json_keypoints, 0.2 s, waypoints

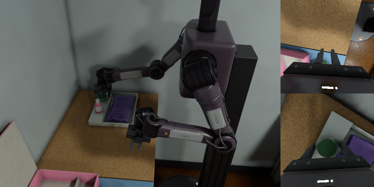R 630 -314 54, 13 -17 -98, -78 -62 0, 83. L 313 184 140, 21 1 -98, -97 -8 -21, 24. Base. Camera 155 988 993, 14 -82 -55, -99 -17 1
{"right": {"points": [614.2, -294.4, 171.4, 670.6, -282.2, 54.2, 590.0, -346.5, 54.1]}, "left": {"points": [287.6, 182.5, 257.3, 291.3, 182.2, 135.4, 334.0, 185.6, 144.6]}, "base": [0.0, 0.0, 0.000]}

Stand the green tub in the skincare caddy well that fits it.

{"right": {"points": [614.1, -294.6, 180.7, 670.5, -282.3, 63.6, 589.9, -346.6, 63.4]}, "left": {"points": [287.4, 182.4, 257.4, 291.2, 182.2, 135.5, 333.9, 185.5, 144.7]}, "base": [0.1, 0.0, 0.000]}
